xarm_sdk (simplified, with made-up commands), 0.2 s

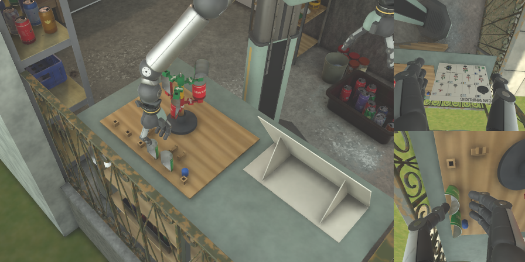R 274 -724 114, -1 0 -100, -39 92 0, 37, tips 0 -28 145, 23 26 146, 0 27 147, -23 27 146. L 482 -48 448, 0 0 -100, 93 37 0, 126, tips 0 76 145, 23 -74 147, 0 -74 147, -23 -74 147. Camera 1229 -950 1232, -62 25 -75, 38 92 0
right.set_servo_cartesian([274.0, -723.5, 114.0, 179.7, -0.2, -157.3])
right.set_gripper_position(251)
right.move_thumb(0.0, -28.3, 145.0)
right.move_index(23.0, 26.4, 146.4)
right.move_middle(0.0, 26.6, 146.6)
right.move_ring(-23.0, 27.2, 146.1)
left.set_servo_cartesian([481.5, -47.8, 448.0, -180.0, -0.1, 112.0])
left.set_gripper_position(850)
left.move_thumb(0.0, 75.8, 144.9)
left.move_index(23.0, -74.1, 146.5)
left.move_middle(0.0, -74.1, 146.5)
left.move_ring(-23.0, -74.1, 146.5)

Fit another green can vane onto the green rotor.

right.set_servo_cartesian([274.5, -723.4, 86.6, 180.4, -0.3, -157.3])
right.set_gripper_position(191)
right.move_thumb(0.0, -23.3, 145.0)
right.move_index(23.0, 22.4, 146.4)
right.move_middle(0.0, 21.6, 146.6)
right.move_ring(-23.0, 23.2, 146.1)
left.set_servo_cartesian([481.8, -47.5, 448.0, -180.0, -0.1, 112.1])
